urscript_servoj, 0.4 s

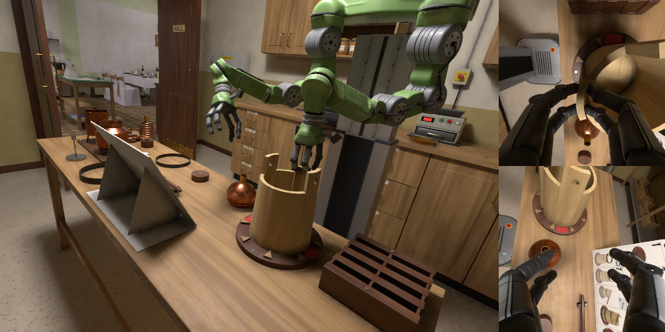R joints 26 -14 73 50 84 -127 23, 542 -250 273, 32 53 -78, 93 -1 38, 83, tips 18 -50 147, 18 50 147, -18 50 147, -18 -50 147. L joints -22 -13 75 45 57 -143 -102, 463 37 215, -7 1 -100, 100 0 -7, 4, tips 18 10 145, 18 -11 146, -18 -10 146, -18 10 146. Torso joints 780. Base. Camera 1134 391 484, -71 -61 -35, -68 72 11
servoj([0.4537, -0.2506, 1.2814, 0.8667, 1.4630, -2.2089, 0.4049]) # right
rq_move(87) # right
set_thumb([0.018, -0.050, 0.147]) # right
set_index([0.018, 0.050, 0.147]) # right
set_middle([-0.018, 0.050, 0.147]) # right
set_ring([-0.018, -0.050, 0.147]) # right
servoj([-0.3858, -0.2322, 1.3062, 0.7867, 0.9942, -2.4873, -1.7727]) # left
rq_move(247) # left
set_thumb([0.018, 0.010, 0.145]) # left
set_index([0.018, -0.011, 0.146]) # left
set_middle([-0.018, -0.010, 0.146]) # left
set_ring([-0.018, 0.010, 0.146]) # left
set_torso([0.780])
set_base([0.000, 0.000, 0.0000])

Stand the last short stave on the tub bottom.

servoj([0.4540, -0.2516, 1.2820, 0.8673, 1.4636, -2.2094, 0.4050]) # right
set_middle([-0.018, 0.049, 0.147]) # right
servoj([-0.3817, -0.2148, 1.2657, 0.7954, 0.9699, -2.4565, -1.8007]) # left
rq_move(255) # left
set_thumb([0.019, -0.021, 0.125]) # left
set_index([0.018, 0.034, 0.110]) # left
set_middle([-0.018, 0.034, 0.111]) # left
set_ring([-0.018, -0.034, 0.112]) # left
set_base([0.000, 0.000, 0.0001])
